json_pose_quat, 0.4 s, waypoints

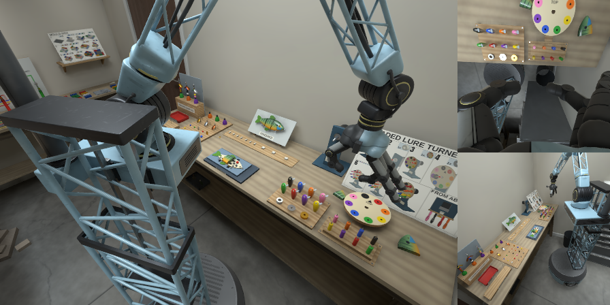R 215 -600 299, 0 0 -100, -45 -89 0, 45, tips 0 -36 158, 30 125 157, 0 33 160, -30 124 157. Base. Camera -378 -411 773, 76 27 -59, 30 -95 -4
{"arm": {"position": [0.215, -0.600, 0.299], "rotation": [0.002, -0.972, 0.233, 0.001], "gripper": 0.045, "thumb": [0.000, -0.036, 0.158], "index": [0.030, 0.125, 0.157], "middle": [0.000, 0.033, 0.160], "ring": [-0.030, 0.124, 0.157]}, "base": [0.000, 0.000, 0.000]}

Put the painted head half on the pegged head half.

{"arm": {"position": [0.215, -0.600, 0.199], "gripper": 0.046, "middle": [0.000, 0.034, 0.160]}}
